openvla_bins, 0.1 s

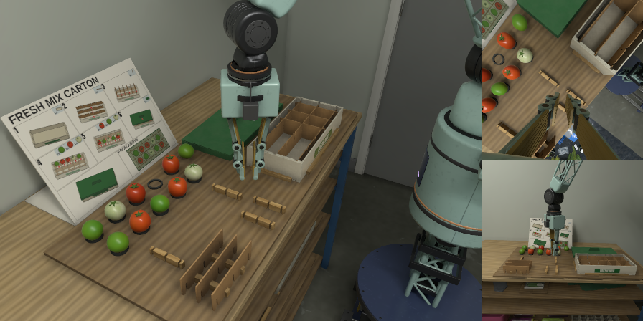R 18 19 949, 0 81 59, 100 -2 2, 18. Base. Camera 695, 1 -82 -58

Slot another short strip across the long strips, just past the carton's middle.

120 138 114 128 140 136 26 128 128 128
